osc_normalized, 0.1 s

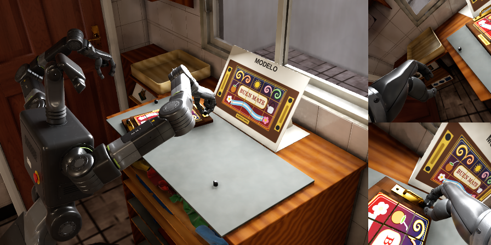R 655 -28 934, 0 0 -100, 98 -20 0, 8, tips 15 35 124, 24 57 125, 6 58 124, -10 43 56, -22 42 51. L 408 383 1034, 0 0 -100, -100 -9 0, 29, tips 15 -25 124, 23 -68 125, 7 -69 125, -10 -40 66, -22 -39 59. Base. Camera -168 -1196 1811, 44 71 -54, 83 -56 -7

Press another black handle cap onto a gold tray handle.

[0.000, 0.000, 0.000, 0.000, 0.000, 0.000, 1.00, 0.000, 0.000, 0.000, 0.000, 0.000, 0.000, 0.000, 0.000, 0.000, 0.000, 0.000, 0.000, 0.000, 0.000, 0.000, 0.000, 0.000, 0.000, 0.000, 0.000, 0.000, 0.39, 0.000, 0.000, 0.000, 0.000, 0.000, 0.000, 0.000, 0.000, 0.000, 0.000, 0.000, 0.000, 0.000, 0.000, 0.000, 0.000, 0.000, 0.000]
